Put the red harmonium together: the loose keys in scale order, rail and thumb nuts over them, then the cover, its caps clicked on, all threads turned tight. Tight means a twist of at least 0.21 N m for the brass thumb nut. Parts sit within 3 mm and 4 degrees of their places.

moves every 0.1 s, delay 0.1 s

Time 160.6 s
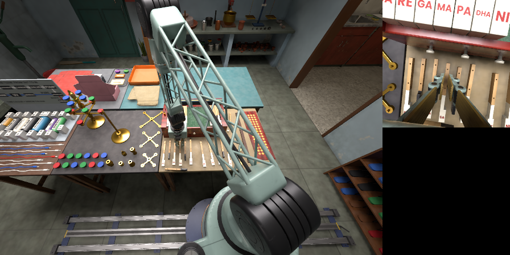C555 R477742377500600500600500503011e472540385

R500494500
R500488500
R500483500
R500479500
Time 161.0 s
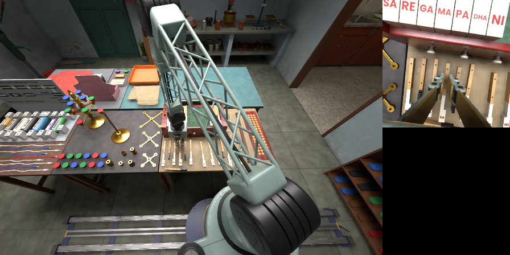C555 R477739377500600500600500503011e473535384

R501469501499500500500
R501457504
R502448508
R503445513
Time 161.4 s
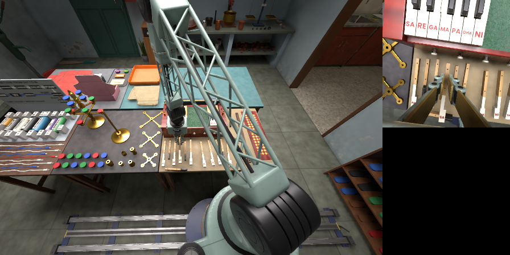C555 R477724378499600501600501503011e478519377

R505448520
R506452526
R508460535
R509467544
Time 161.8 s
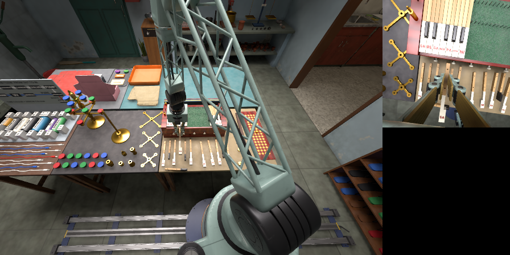C555 R479703387500600500600500503011e489500370

R512480552
R512490557
R513500559
R514505559
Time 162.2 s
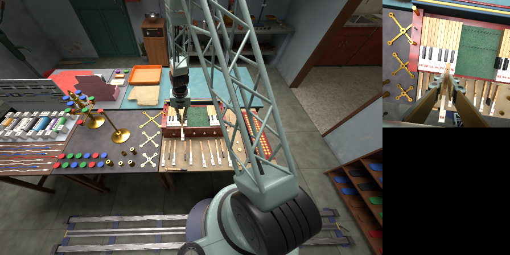C555 R484695408500600498600500503011e500500374

R514507559
R513507558
R511507552
R509508543
